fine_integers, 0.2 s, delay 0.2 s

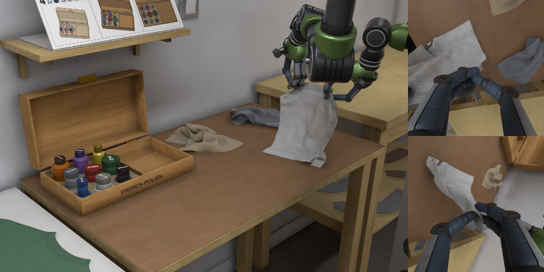R 334 -104 1023, 64 34 -69, 47 53 70, 0, tips 0 -5 142, 12 6 144, -12 6 144. L 480 -101 1022, 0 0 -100, 97 -24 0, 0, tips 0 1 140, 12 -2 143, -12 -9 145. Base. Camera -589 1169 1527, 71 -59 -39, -64 -77 1
33371,-10381,102291,10174,22947,8472,0,0,-482,14151,1151,646,14412,-1151,581,14402,48014,-10080,102193,24760,19304,8,0,0,55,14012,1152,-242,14290,-1151,-905,14489,0,0,0

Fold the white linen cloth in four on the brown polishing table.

32830,-13675,109041,10343,21351,8484,0,0,1483,12959,1152,-1051,13515,-1152,-1098,13520,48160,-13450,109043,24996,19012,0,0,0,-1538,12932,1151,1156,13591,-1151,983,13559,0,17,0
